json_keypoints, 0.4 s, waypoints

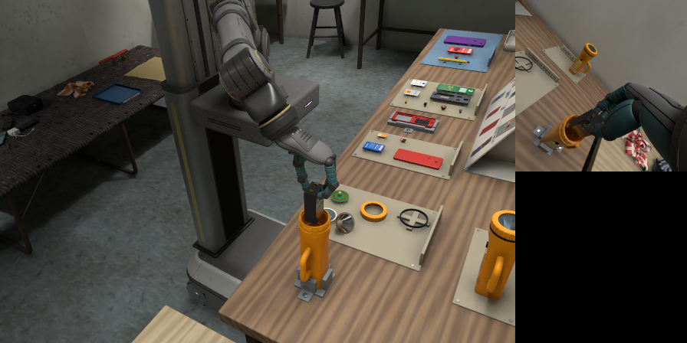R 492 -401 1017, 1 1 -100, 100 5 1, 17, tips 13 22 105, 18 51 106, 3 52 105. Camera 766 -883 1460, -51 63 -59, 81 58 -8
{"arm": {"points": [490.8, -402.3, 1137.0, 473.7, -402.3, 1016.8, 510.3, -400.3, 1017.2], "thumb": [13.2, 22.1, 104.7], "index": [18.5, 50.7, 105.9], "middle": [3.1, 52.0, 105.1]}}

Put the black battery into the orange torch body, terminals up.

{"arm": {"points": [490.2, -402.3, 1093.0, 480.6, -401.9, 972.9, 503.3, -400.7, 973.2], "thumb": [16.3, 43.1, 97.6], "index": [17.0, 35.6, 99.8], "middle": [3.4, 46.6, 102.2]}}
